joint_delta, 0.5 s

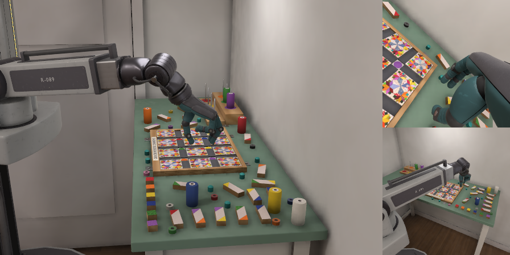R joints 11 98 42 20 -66 -34, 656 -51 119, 0 0 -100, 94 34 0, 42, tips 15 19 122, 24 75 123, 6 76 122, -9 32 79, -18 32 70. Torso joints 550. Base. Camera 814 -1173 557, -16 93 -34, 99 17 0

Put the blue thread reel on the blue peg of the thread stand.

R627483538576452335501t500500500i500499500r500500500l500500500 B500500500
